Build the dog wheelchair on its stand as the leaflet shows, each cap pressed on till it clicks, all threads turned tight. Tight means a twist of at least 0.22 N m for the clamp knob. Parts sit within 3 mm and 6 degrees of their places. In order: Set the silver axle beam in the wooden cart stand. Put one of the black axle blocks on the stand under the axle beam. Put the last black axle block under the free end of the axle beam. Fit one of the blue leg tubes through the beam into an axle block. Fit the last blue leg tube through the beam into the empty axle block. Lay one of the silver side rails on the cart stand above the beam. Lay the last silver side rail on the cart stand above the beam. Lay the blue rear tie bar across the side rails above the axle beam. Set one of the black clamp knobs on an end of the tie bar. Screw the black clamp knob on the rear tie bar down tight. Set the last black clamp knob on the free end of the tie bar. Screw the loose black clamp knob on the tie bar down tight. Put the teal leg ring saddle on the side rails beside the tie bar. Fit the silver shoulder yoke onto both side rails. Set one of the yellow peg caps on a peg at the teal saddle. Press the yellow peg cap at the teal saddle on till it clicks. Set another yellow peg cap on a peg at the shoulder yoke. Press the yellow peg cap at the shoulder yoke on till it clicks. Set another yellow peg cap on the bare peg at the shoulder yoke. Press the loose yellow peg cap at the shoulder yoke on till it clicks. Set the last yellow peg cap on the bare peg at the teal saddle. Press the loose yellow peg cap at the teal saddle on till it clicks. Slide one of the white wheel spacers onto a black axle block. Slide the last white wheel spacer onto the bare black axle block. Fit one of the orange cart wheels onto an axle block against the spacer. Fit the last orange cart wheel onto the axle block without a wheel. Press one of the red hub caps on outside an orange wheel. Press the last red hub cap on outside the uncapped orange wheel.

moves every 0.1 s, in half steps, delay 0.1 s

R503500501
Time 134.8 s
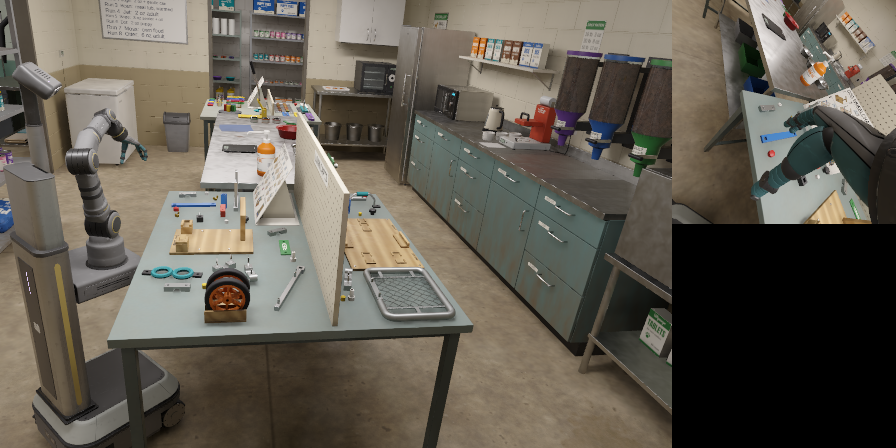C523 R298650745500600500563500578080t513490603i518589604m503590605e295625648

R509504511t500506501i500494501m500494500
R521512530t500511501i500489501m500488500
R539522557t500512501i500488501m500488500
R554532584t500512500i500489500m500488500
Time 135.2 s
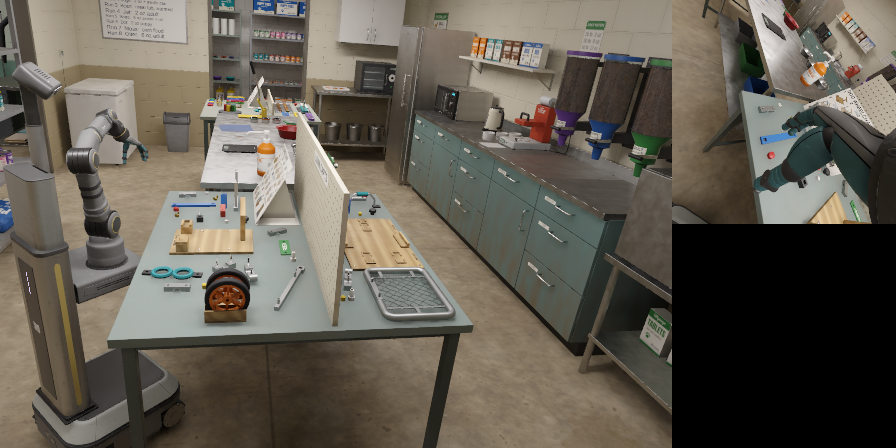C523 R301651749500600500563500578066t513500605i518578606m503579605e295624651

R565540605t500511500i500489500m500488500
R574546615t500512500i500490500m500488500
R576548620t500506500i500498500m500498500
R579548623t501521496i500488498m500494498
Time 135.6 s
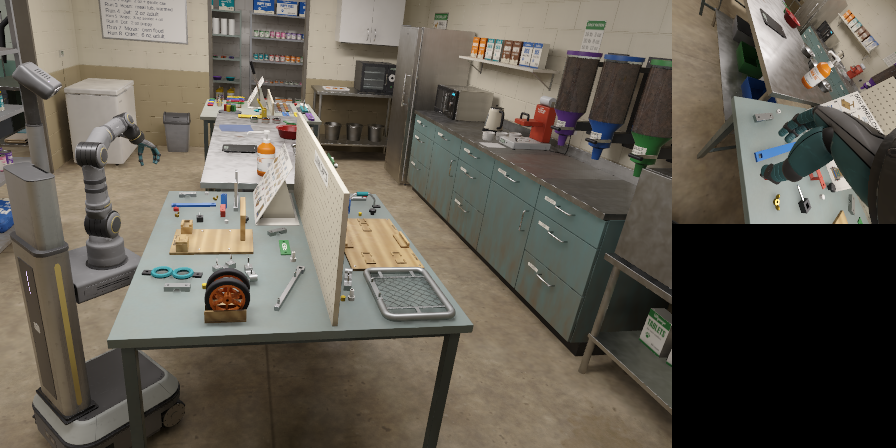C523 R311658767500600499563501577042t513512605i518567606m503567605e297623667

R579548623t500502500i500496500m500497500
R579548623t501509499i500492499m500494500
R577548624t500494501i500503500m500499501
R577548624
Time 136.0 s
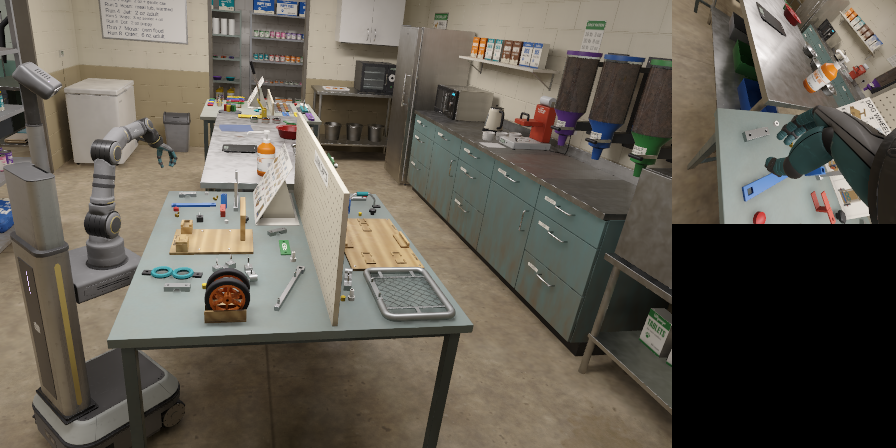C523 R324666787500600499563501578028t513521604i518560605m503562605e301627687

R574546616
R567542604m500501500
R552532583
R537522558t500499500
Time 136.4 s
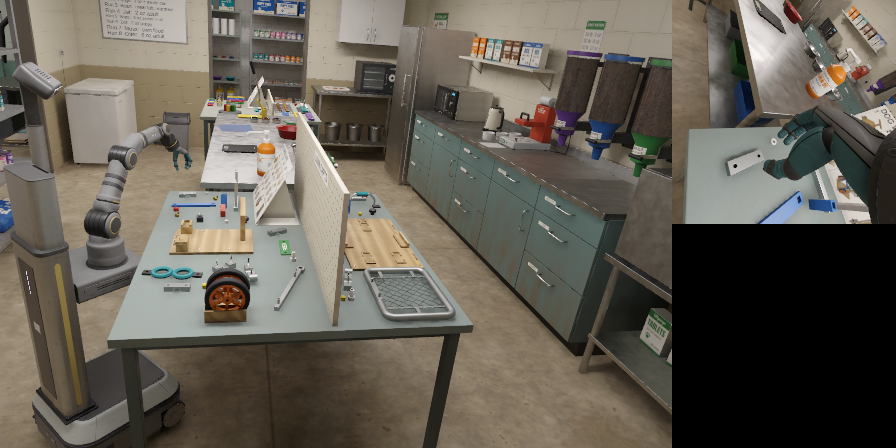C523 R335673805500600499563501577035t513516604i518564605m503564605e307638706

R523512534
hold
hold
R503500501
